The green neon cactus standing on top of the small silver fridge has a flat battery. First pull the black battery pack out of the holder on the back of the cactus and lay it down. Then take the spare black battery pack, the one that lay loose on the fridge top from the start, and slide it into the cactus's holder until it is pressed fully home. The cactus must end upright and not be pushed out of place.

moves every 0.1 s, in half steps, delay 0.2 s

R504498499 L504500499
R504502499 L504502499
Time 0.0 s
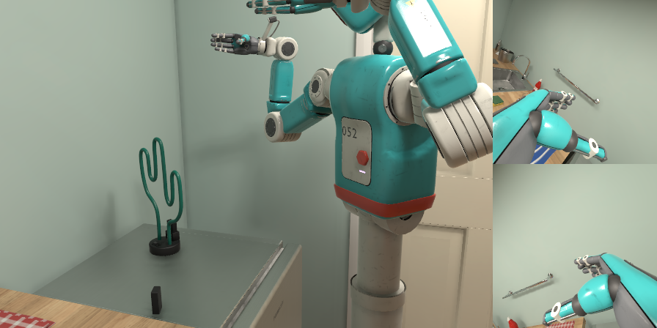C514 R491490530440501420421481558064t510492581i514569582m503570583r492570580l481569568e527546543 L513478415436506577577501564063t510508581i514431582m503430583r492430580l481431568e569521381

R504510499e498512498 L504510499e496512501
R504520499e493522497 L504522499e494526501
R502532500e493532497 L502532500e492536502
R502542500e495542495 L502542500e496544501
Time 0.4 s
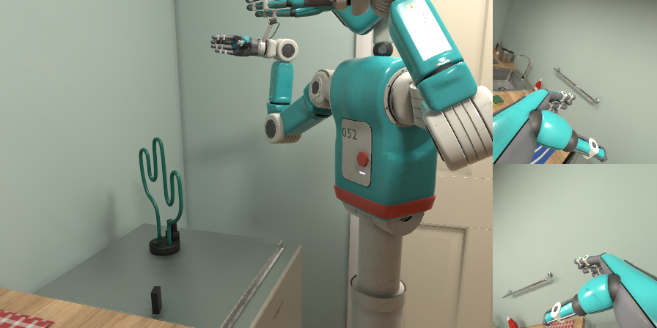C514 R491492530440501420421481558064t510492581i514569582m503570583r492570580l481569568e526548543 L513481415436507577577501564063t510508581i514431582m503430583r492430580l481431568e569524381

R504550499e496550491 L504550499e500552500
R504546499e496546493 L504546499e500548500
R504540499e495540497 L504540499e498542500
R504538499e496540499 L504538499e496542499
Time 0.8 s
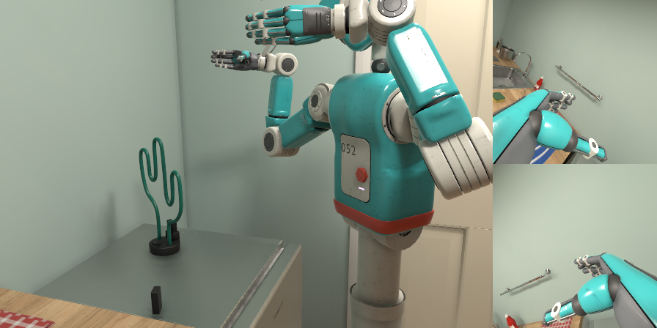C514 R491502530440501420421481558064t510492581i514569582m503570583r492570580l481569568e525558541 L512490415436507577577501564063t510508581i514431582m503430583r492430580l481431568e569534381

R504540499e496540499 L504540499e496544501
R504542499e498542498 L504542501e496544501
R504540499e496540499 L504540501e496542499
R502540500e496540499 L504542499e496542499
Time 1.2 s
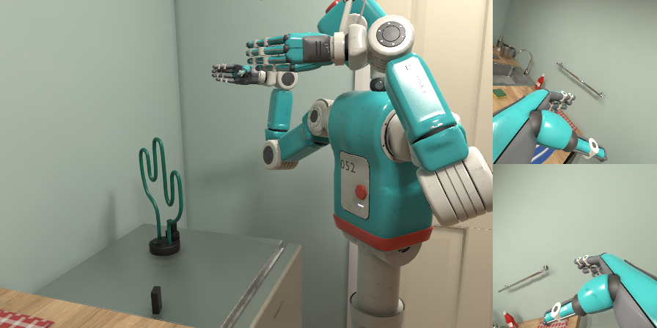C514 R491511530440501420421481558064t510492581i514569582m503570583r492570580l481569568e525567541 L512499415436507577577501564063t510508581i514431582m503430583r492430580l481431568e569543381

R502542500e496542499 L502544500e496544499
R504542501e498544498 L502544500e496546499
R504542501e498542498 L504542499e496544499
R504540499e496542499 L504540499e496544499
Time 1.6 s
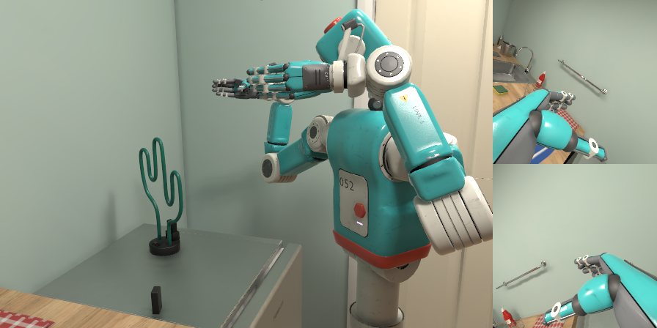C514 R491520530441501420421481558064t510492581i514569582m503570583r492570580l481569568e524576541 L512509415436507577577501564063t510508581i514431582m503430583r492430580l481431568e568552381

R504540499e496540499 L504540499e494542499
R504540499e496542499 L504542499e496544499
R504540499e496542499 L504540499e496544499
R504540499e496542499 L504540499e494542499
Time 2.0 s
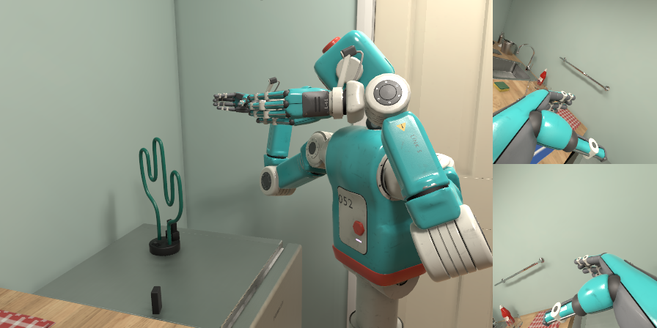C514 R491529530441501420421481558064t510492581i514569582m503570583r492570580l481569568e523585540 L512518415436507577577501564063t510508581i514431582m503430583r492430580l481431568e568561380

R502542502e496542499 L504540501e494544499
R502538502e494538501 L504538501e494542499
R504528499e495530505 L504530499e490534500
R504518499e495520503 L504518499e492522500
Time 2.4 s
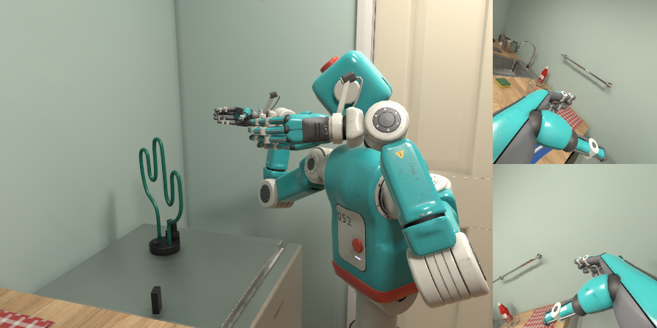C514 R491538530441501420421481558064t510492581i514569582m503570583r492570580l481569568e522594540 L513526415436506577577501564063t510508581i514431582m503430583r492430580l481431568e567570380

hold
hold
hold
R504500499
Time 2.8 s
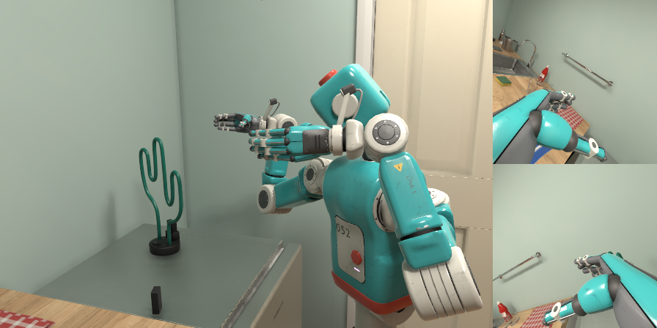C514 R491540530441501420421481558064t510492581i514569582m503570583r492570580l481569568e521596541 L513528415436506577577501564063t510508581i514431582m503430583r492430580l481431568e566573380

hold
hold
Rr500499500
Ri501500500r500487500l500495503
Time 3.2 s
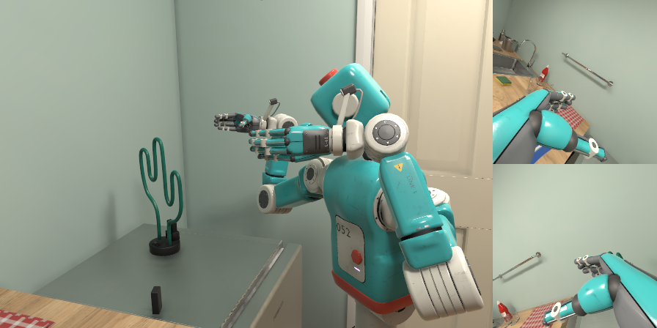C514 R491540530441501420421481558064t510492581i514569582m503570583r492570580l481569568e521596541 L513529415436507577577501564063t510508581i514431582m503430583r492430580l481431568e566573380

Rm501500500r501466491l502476504
Ri501500500r502460471l505460491
Ri501500500m501500500r501474466l504466473
Rr501492475l504483470
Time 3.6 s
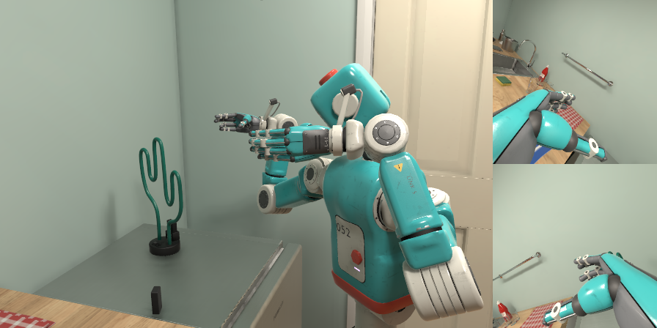C514 R491540530441501420421481558064t510492581i515569582m503570583r492535569l483542571e521596541 L513529415436507577577501564063t510508581i514431582m503430583r492430580l481431568e566573380

Rl501497483
hold
R502502500r500500499l500500498
R494516499501506496500
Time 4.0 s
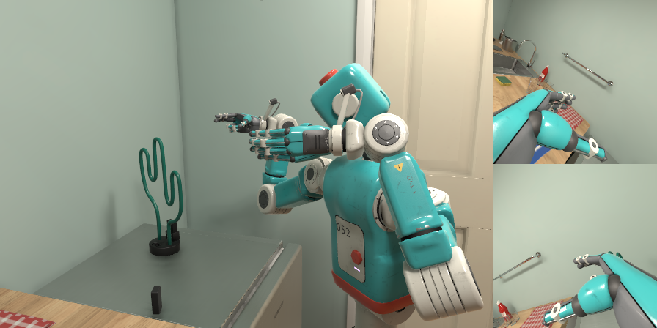C514 R491540530441501420421481558064t510492581i516569582m504570583r493527544l486525542e521596541 L513529415436507577577501564063t510508581i514431582m503430583r492430580l481431568e566573380

R481534498502514489500
R467556496503522485500l500500499
R454572495504528481500
R448580494506530476500
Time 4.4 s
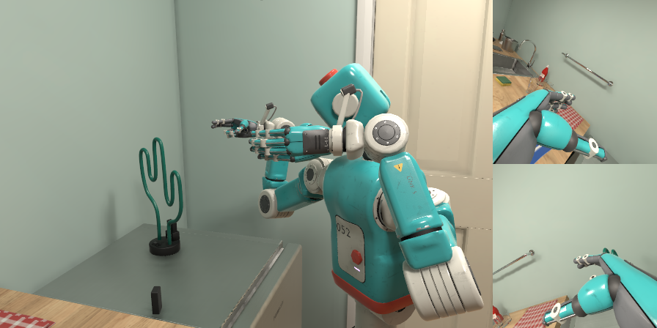C514 R486547530434506426426485565064t510492581i516569582m504570583r493527544l486525541e523601538 L513529415436507577577501564063t510508581i514431582m503430583r492430580l481431568e566573380

R448584494505532475500
R449584490505532475500
R451584481506532476500
R455586470506532476500
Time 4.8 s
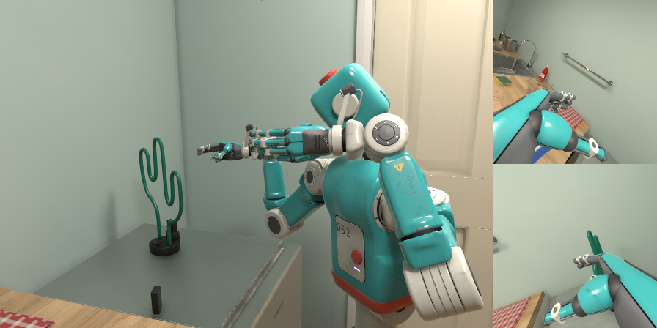C514 R474565529421522443440495580064t510492581i516569582m504570583r493527544l486525540e528610532 L513529415436507577577501564063t510508581i514431582m503430583r492430580l481431568e566573380

R462584461506530476500t500502501i500498501m500498500
R468582449504530477500
R472580442504528479500t500503501i500497501m500497500l500501499
R477576435504526481500t500513503i500493502m500494501r500500499
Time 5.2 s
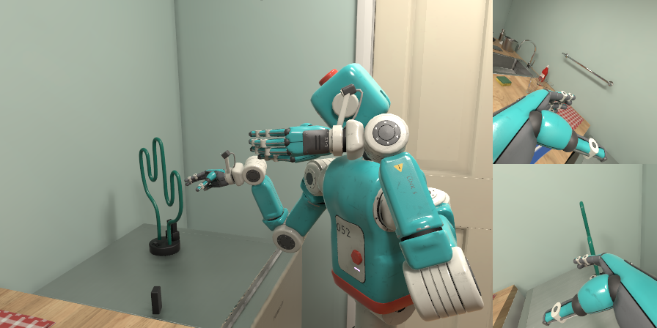C514 R465584521415538462459500591064t510493582i516568583m504568583r493527544l486525540e530616524 L513529415436507577577501564063t510508581i514431582m503430583r492430580l481431568e566573380

R482572428505524483500t500503500i500499500m500497500e488514447
R485568423505522483500t500507501i500499500m500496500
R489568423505522483500t501521499i499492501m500489499r500500498l500500498
R490566420503520483500t500498499i500502499m500499500r500500501l501500500
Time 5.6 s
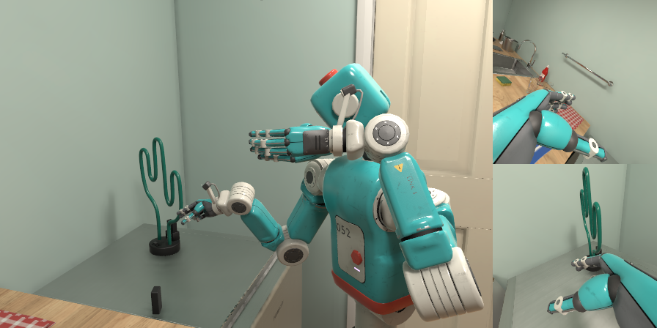C514 R460600506416550479476502597053t510501583i515563584m504564583r493527543l486526539e529619513 L513529415436506577577501564063t510508581i514431582m503430583r492430580l481431568e566573380

R490564420503520485500t500494498m500501500l500500501e479496445
R491560424504518487500i501508498r500500501e476490452
R491554434504518487500i501505498e479488447
R495542452502514489500
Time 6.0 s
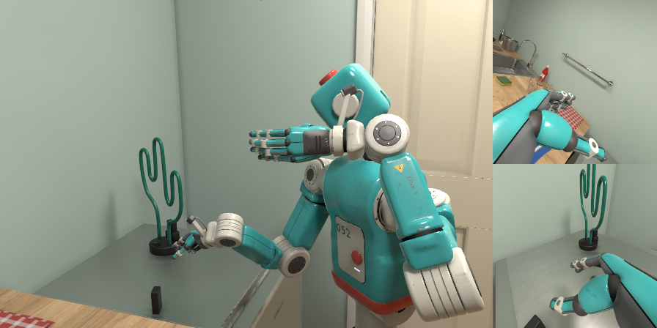C514 R458614489420559493491501600049t510502582i515561584m504561583r493527544l486526539e526619501 L513529415436506577577501564063t510508581i514431582m503430583r492430580l481431568e566573380

R498528468500508492500t500501501i500504499m500499500
R499514486t500513500i500501500m500494499r500500499l500500499
Rt499500500i500503499m501500500r500499500
R501500504500500500500t500497500i500502499m500502500
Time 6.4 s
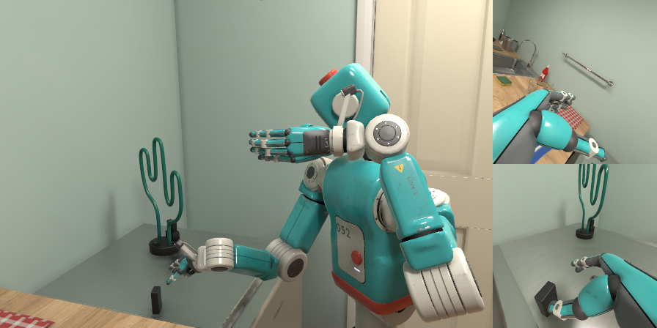C514 R457621481423564499498500600047t510504583i516563584m504559583r493527543l486526539e524618493 L513529415436506577577501564063t510508581i514431582m503430583r492430580l481431568e566573380

Rr500500501l501500500
Ri500502499m500501500
R502498502i500502499
Ri500502499
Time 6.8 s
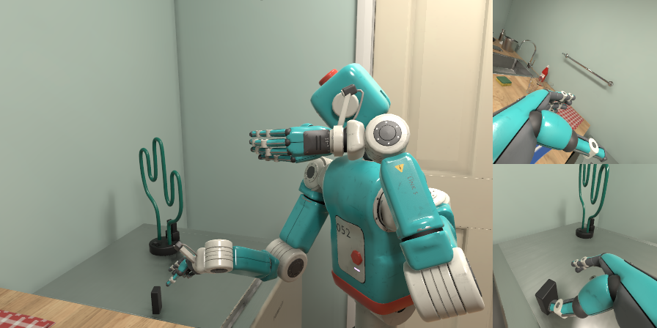C514 R457621482423564499498500600050t510501583i515562584m504561583r493526544l486526539e524618493 L513529415436506577577501564063t510508581i514431582m503430583r492430580l481431568e566573380

Rt500509500m500495500r500500499
Rt502529496i500492501m500485498r500500498l500500499
Rt504544484i499480500m499478494l500500498
R501498506t500489499i501503498m500506500r500500501l500500501
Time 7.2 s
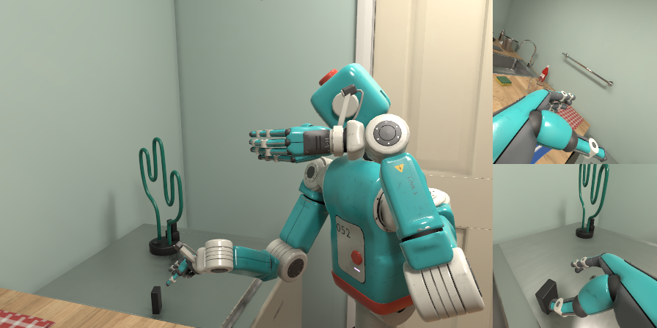C514 R457621481423564499498500600035t510512583i515559585m504554582r494526543l486526539e524618493 L513529415436506577577501564063t510508581i514431582m503430583r492430580l481431568e566573380

Ri501512497r500500501l500500501
hold
R503500504t499487500i500504497
Ri500500499m500502500
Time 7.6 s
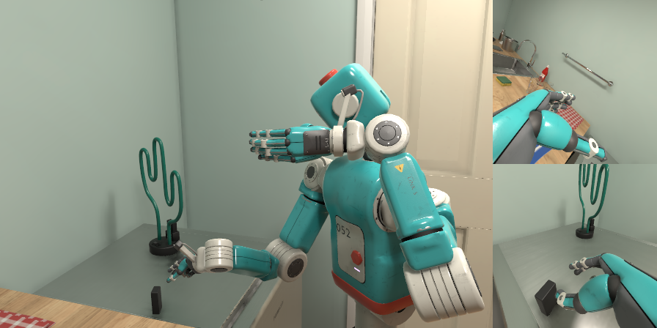C514 R457621482423564499498500600044t510506582i516560584m504559582r494526544l486526539e524618493 L513529415436506577577501564063t510508581i514431582m503430583r492430580l481431568e566573380

hold
R494506499500502500500t500501500i500499500m500499500
R480520494500506500500t500501500
R472530491500508500500t500505500i500497500m500498500
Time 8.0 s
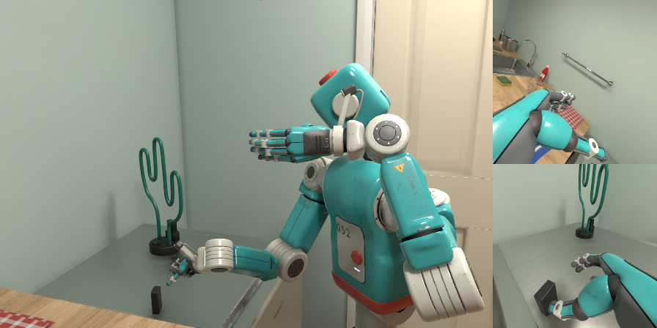C514 R457622482423564499499500600049t510501582i516560583m504561582r494526544l486526539e524618493 L513529415436506577577501564063t510508581i514431582m503430583r492430580l481431568e566573380

R472532491498506500500t500502500i500499500
R476530494t500505500i500497500m500498500
R482528500500502500500t500500501i500499500
R488520502t500499500
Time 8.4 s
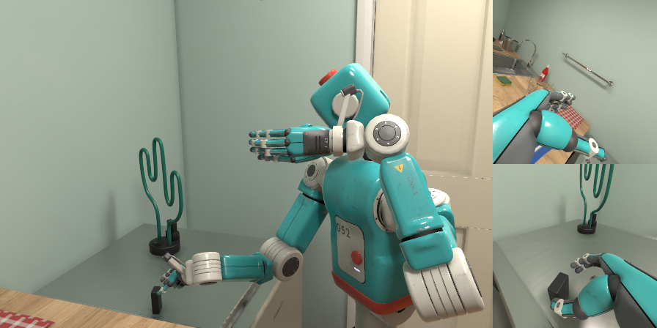C514 R451628480423564502503500600044t510505582i516558582m504559582r494526544l486526539e520615489 L513529415436506577577501564063t510508581i514431582m503430583r492430580l481431568e566573380

Rt500499500
R501500504
hold
Rt500511500i500488500m500488500
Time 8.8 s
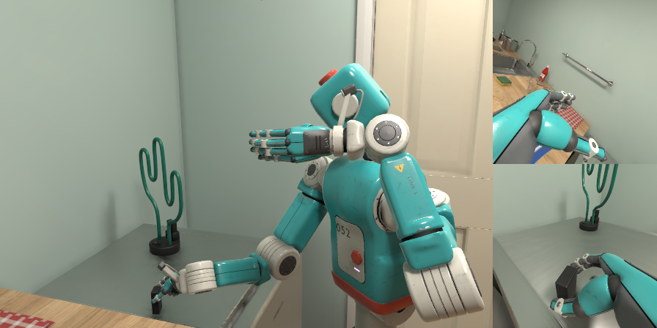C514 R449631480423564503504500600043t510505582i515557583m504558582r494526544l486526539e519614489 L513529415436506577577501564063t510508581i514431582m503430583r492430580l481431568e566573380

hold
Rt500508500i500492500m500492500
Rt501506499i500499500m500499499
Rt501516496i499495499m500496498r500500498l500500499
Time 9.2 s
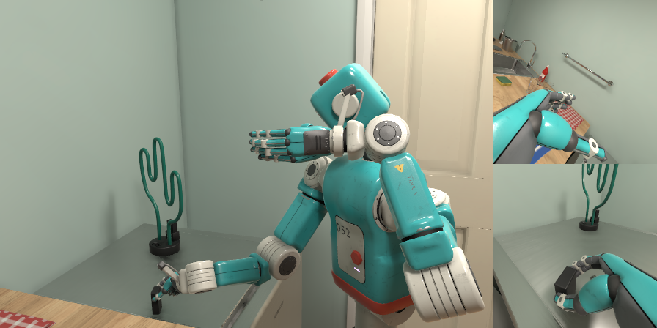C514 R449631480423564503504500600028t510511583i516549583m504549583r494526544l486526539e519614489 L513529415436506577577501564063t510508581i514431582m503430583r492430580l481431568e566573380

Rt502523492i499490497m500491496l500500498
R502490502t502521493i499489497r500500498
R502474502t502522493i499485496m499486496r500500498
R500464502l501500498
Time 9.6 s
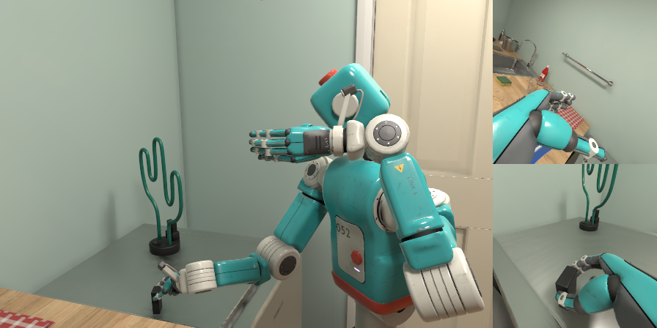C514 R449631480423564503504500600026t510514582i516549583m504550582r494526542l486526537e519614489 L513529415436506577577501564063t510508581i514431582m503430583r492430580l481431568e566573380

R501464504m499487496r500500498
R503474504t503524492i498488497m500488496
R503486504
Rr500500498l500500499
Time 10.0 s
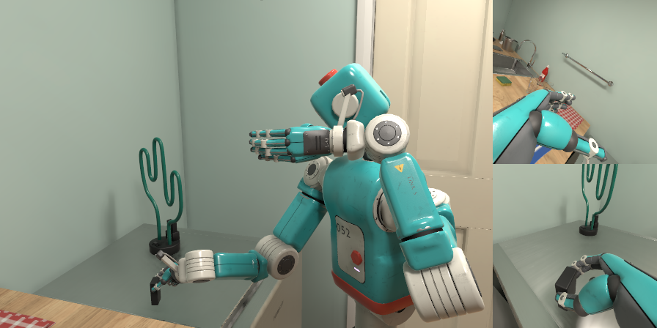C514 R449624480423564503504500600026t510513582i516548583m504548583r494526539l486526535e518613488 L513529415436506577577501564063t510508581i514431582m503430583r492430580l481431568e566573380

hold
hold
hold
R497500517498484500500e498506531
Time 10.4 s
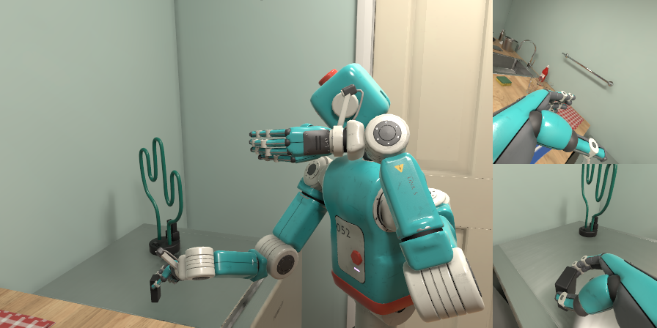C514 R449624480423564503504500600026t510513582i515548583m504548583r494526538l486526534e518613488 L513529415436506577577501564063t510508581i514431582m503430583r492430580l481431568e566573380

R493502534498466500500
R487502547500452500500
R484502552500446500500
R482502554500444500500
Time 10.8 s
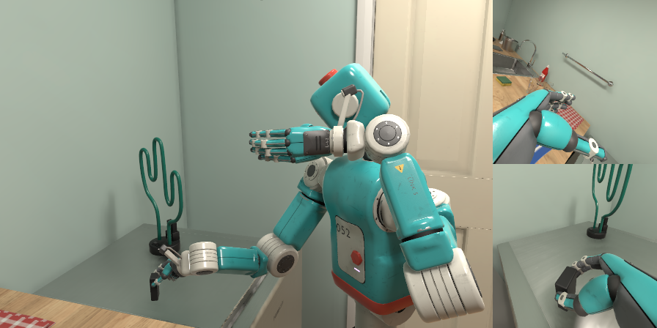C514 R447624485425564487483500599026t510513582i515548583m504548583r494526538l486526534e520616499 L513529415436506577577501564063t510508581i514431582m503430583r492430580l481431568e566573380

R482504553500442500500
R482504553500442500500e505476595
R484504552500442500500e500462594
R483504550500442500500e493450587
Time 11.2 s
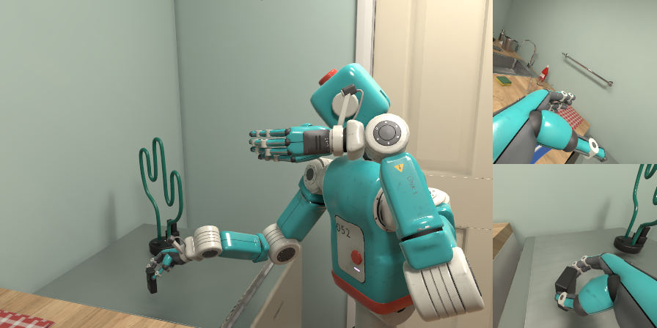C514 R443625495437565457444500583026t510513582i515548583m504548583r494526538l486526534e522615518 L513529415436506577577501564063t510508581i514431582m503430583r492430580l481431568e566573380

R483506548498444500500e484438575
R484508542498450500500
R487508535498458500500
R491512528498474500500
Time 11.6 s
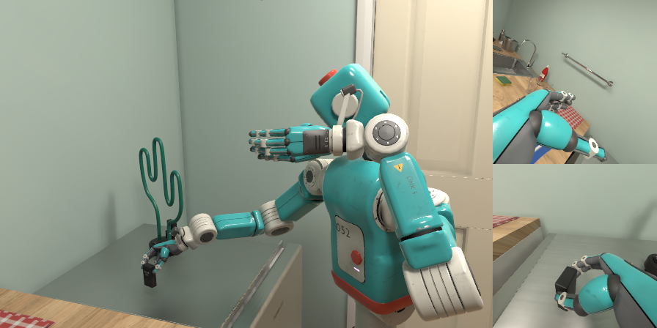C514 R439627504459565436416500554026t510513582i515548583m504548583r494526538l486526534e520602535 L513529415436507577577501564063t510508581i514431582m503430583r492430580l481431568e566573380

R497520517498488502500t501522493i499489497m500490496r500501500 L504500499
R503520504t500510498i500495499m500495499
Rt500499500i500501500m500501500r500499500
Rt501497500i500503500m500502500r500499500
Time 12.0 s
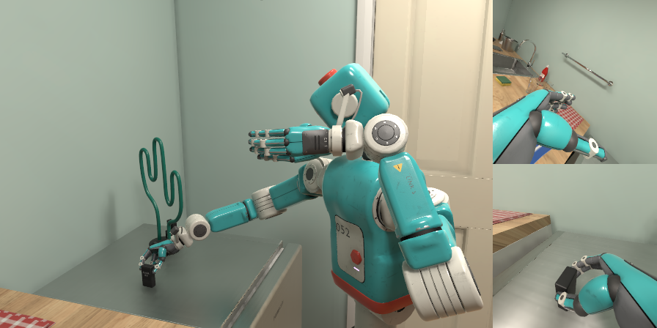C514 R438631509467564431410500543026t509512582i515549583m504549583r494527538l486526534e517597537 L513529416436507577577501564063t510508581i514431582m503430583r492430580l481431568e566573380

Rt500496500i500504500m500504500
Rt500491500i500509500m500509500r500500501l500500501
Rt500493500i500506500m500507500r500501503l500500503
Rt500496500r500500503
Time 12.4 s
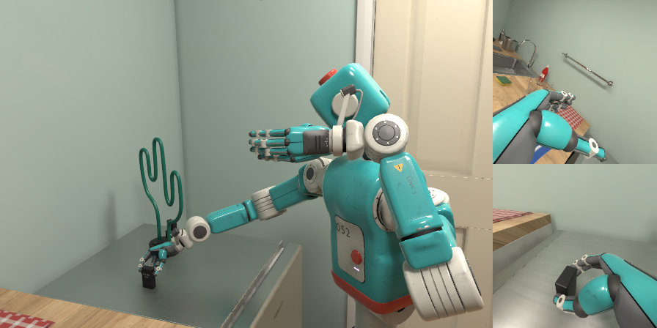C514 R438631508467564430410500543037t510507582i515554583m504554583r494526538l486526535e517597536 L513529415436507577577501564063t510508581i514431582m503430583r492430580l481431568e566573380

hold
Rt500501500r500500501l500500501
Rt500501500r500500501l500500501
Rl500500501
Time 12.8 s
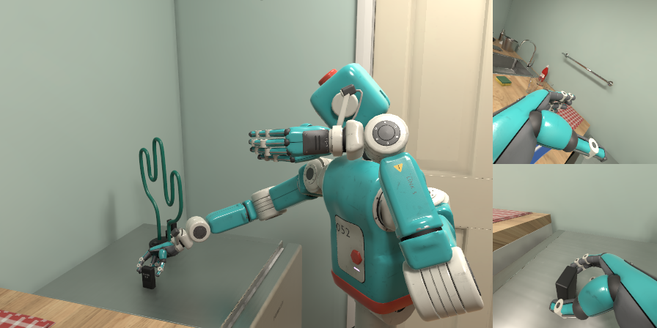C514 R438631508467564430410500543045t510503582i515557583m504558583r494526541l486526537e517597536 L513529415436507577577501564063t510508581i514431582m503430583r492430580l481431568e566573380

Rr499500502l500500502
hold
Rr500500501
Rr500501501
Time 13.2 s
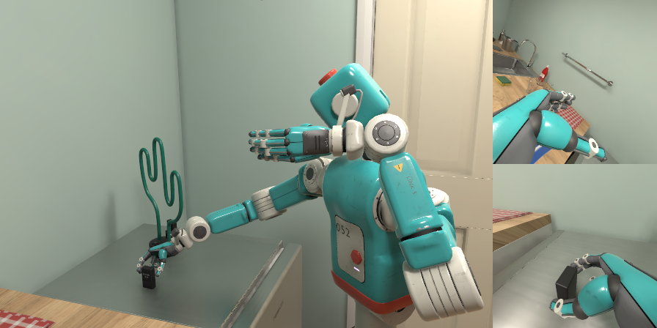C514 R438631508467564430410500543044t510504582i515557583m504558583r493526543l486526539e517597536 L513529415436507577577501564063t510508581i514431582m503430583r492430580l481431568e566573380

R505498495
hold
hold
hold
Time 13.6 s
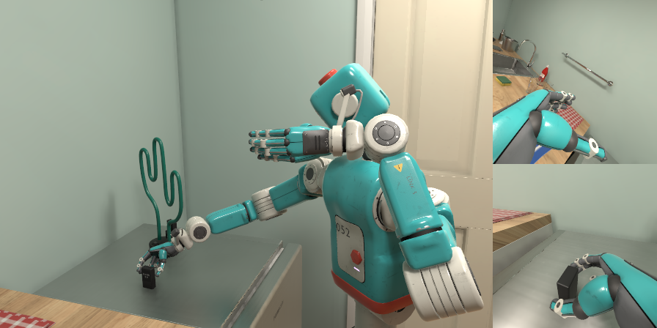C514 R438631508467564430410500543044t510504582i515557583m504558583r493527544l486526540e517597536 L513529415436507577577501564063t510508581i514431582m503430583r492430580l481431568e566573380

R507476507500502500500t500498500i500502500m500501500 L493500518488504502500
R516454517500506500500t500497500i500503500m500503500 L483500536474510505500
R534446536500510500500 L475500550465514507500
R548448548500512500500 L472500556461516508500
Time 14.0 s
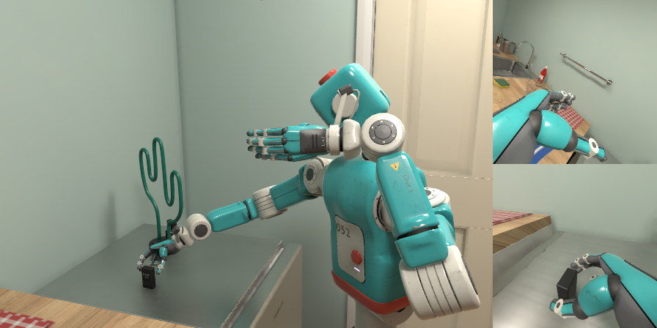C514 R439627509466564431410500544047t510502582i515559583m504559583r493527544l486526540e518595539 L511529419439512578579508561063t510508581i514431582m503430583r492430580l481431568e563572381

R558458548500510500500i500501500e552462547 L474502556461516508500
R562472543500508500500e562490533 L478502551463514507500
R564476546500508500500e571514520 L478502551465514507500
R571474557500510500500e581516517 L472502556461516508500
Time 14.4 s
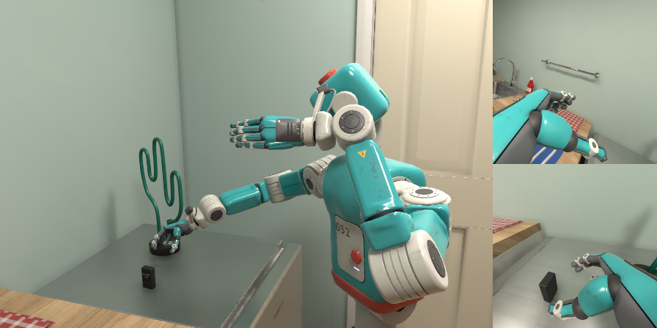C514 R449619519461564434414500551050t510501582i515561583m504561583r493527544l486526540e530589549 L504530431446532578584527547063t510508581i514431582m503430583r492430580l481431568e554567385

R574470567500512500500 L470502565457518509500
R570468576500512500500 L471504571455518509500
R557464580500514502500e562512496 L474504573453518509500
R538462586500516502500e537520491 L476506574453518509500
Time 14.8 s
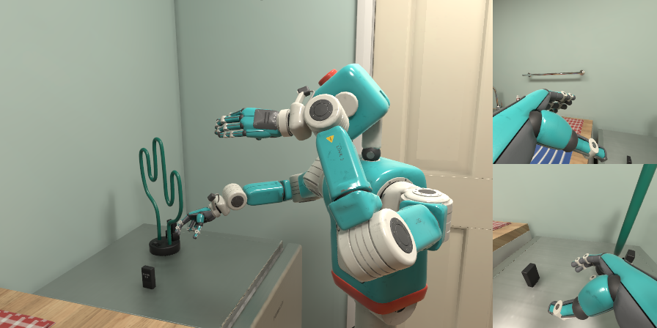C514 R463613533456564437418501557050t510501582i515561583m504561583r493527544l486526540e547591552 L498531444453553571587543525063t510508581i514431582m503430583r492430580l481431568e545561392

R516464591500516500500e507506496 L477510578455518509500
R491464589500516500500 L478512582455518509500
R470466587500518500500 L478512584455518509500
R455468582500516500500 L480512585454518507500
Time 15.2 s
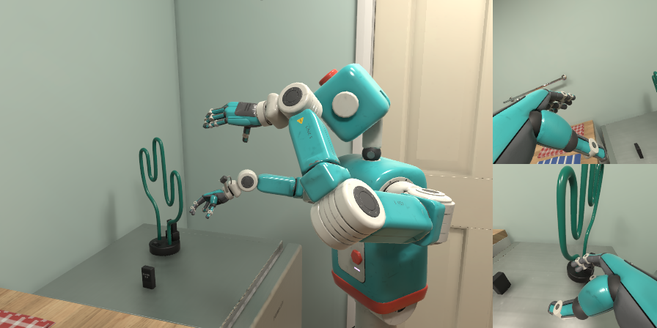C514 R466606552449564442425500567050t510501582i515561583m504561583r493527544l486526540e551592552 L492534461458572555585552496063t510508581i514431582m503430583r492430580l481431568e537554403

R448468578500516500500 L485514587457518509500
R447472574500514500500 L486514584459518508500e494458573
R456476564502512500500 L488512574463516507500e503454569
R469480547502510502500 L492508555471510506500e508462560
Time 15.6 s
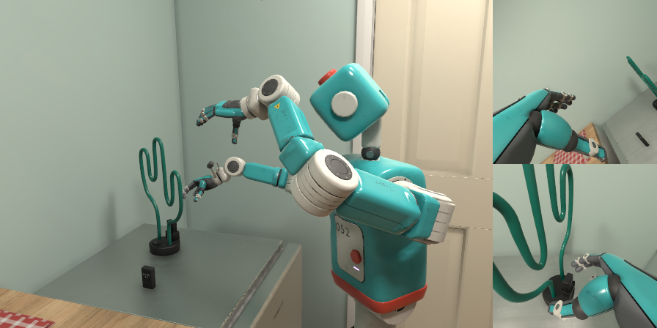C514 R455600569443564448433501574050t510501582i515561583m504561583r493527544l486526540e536585553 L487537479460585535580551468063t510508581i514431582m503430583r492430580l481431568e533546418

R482484530502508502500 L497506537480508504500e507478546
R494490513 L501502516491504504500e503490526
R504494501500502500500
hold
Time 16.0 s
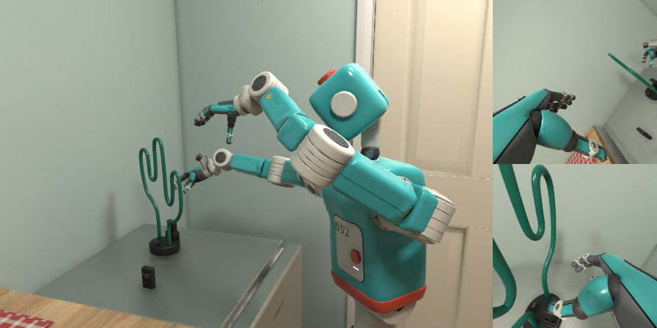C514 R449597577441564452437500578050t510501582i515561583m504561583r493527544l486526540e527579551 L485539487459588523576547456063t510508581i514431582m503430583r492430580l481431568e535540427

L504500499
hold
hold
R507498495 L508498498
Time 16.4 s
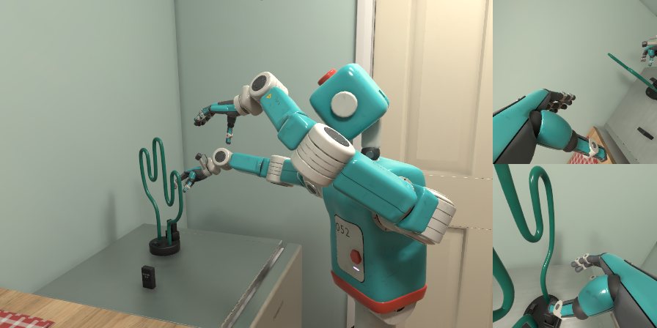C514 R449597577440564452437500578050t510501582i515561583m504561583r493527544l486526540e527579551 L485539487459588523576547456063t510508581i514431582m503430583r492430580l481431568e535540427

hold
hold
hold
hold
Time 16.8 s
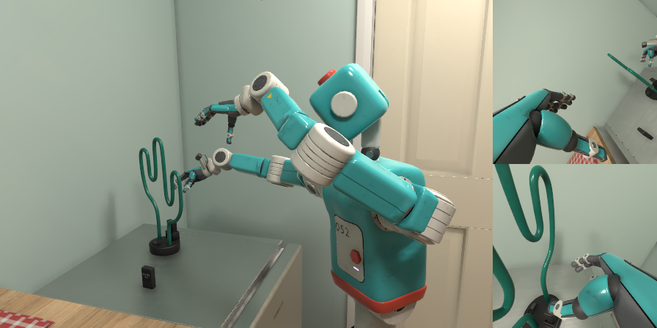C514 R449597577440564452437500578050t510501582i515561583m504561583r493527544l486526540e528579551 L485539487459588523576547456063t510508581i514431582m503430583r492430580l481431568e535540427

R507504495e498512498 L504506497e491516508
R507518495e493536493 L504522497e484544511
R505534495e488558490 L504538497500500498500e478566514
R503546495e483568487 L502550498e478576513
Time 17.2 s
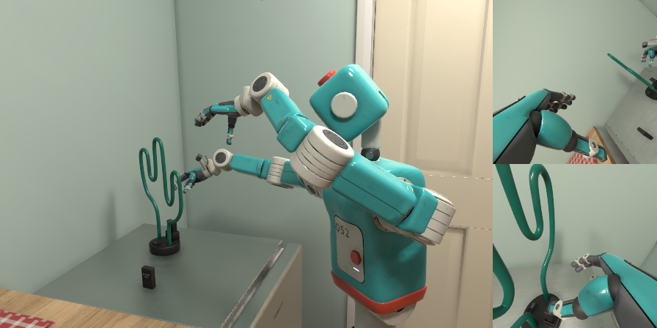C514 R450599577440564452437500578050t510501582i515561583m504561583r493527544l486526540e527582551 L485541487459588523576547456063t510508581i514431582m503430583r492430580l481431568e533544427

R505552497e483568485 L504554499e480576510
R505544497e485558487 L506546499e484566509
R505534497e486548491 L506536499e488554513
R507530496e486546491 L506532499e491552514
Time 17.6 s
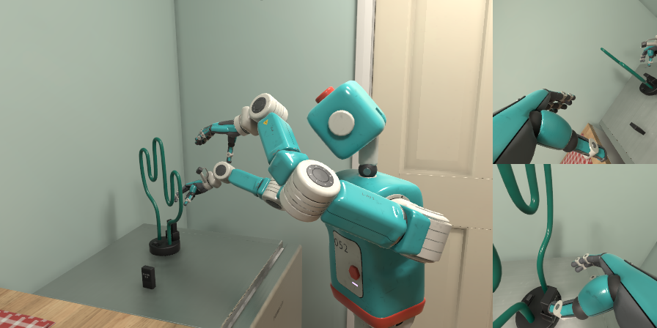C514 R449610577440564452437500578050t510501582i515561583m504561583r493527544l486526540e525596548 L485552487460589523577547456063t510508581i514431582m503430583r492430580l481431568e529559429

R507520496e486542491 L506522499e494546520
Re486524493 Le498528519
hold
hold
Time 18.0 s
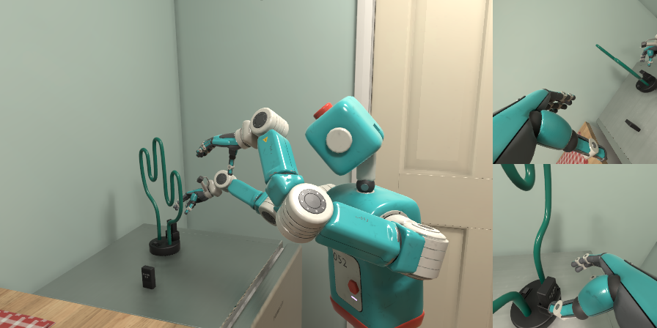C514 R450614577440564452437500578050t510501582i515561583m504561583r493527544l486526540e523605546 L485556487460589523577547456063t510508581i514431582m503430583r492430580l481431568e528567432

hold
hold
Lt502499500i500499500
L504500499t518488502i501496498m500496500r500499500
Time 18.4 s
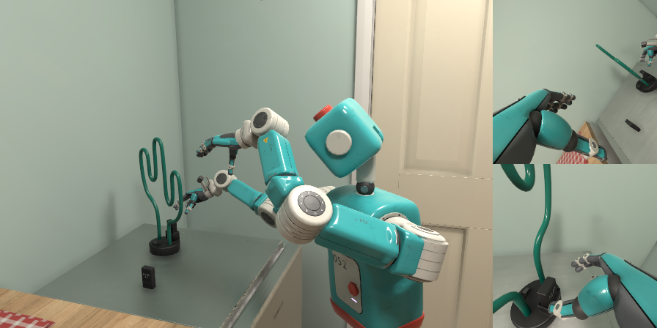C514 R450614577440564452437500578050t510501582i515561583m504561583r493527544l486526540e522605546 L485556487460588523577547456063t510508581i514431582m503430583r492430580l481431568e528567432

Lt535469495i502485492m500487497r499493497l499498499
Lt536451482i503478486m500476490r498484492l497495496
Lt516442471i503480485m500478489r497481489l494491492
Lt493453472i502490491m500486491r498484488l494490490
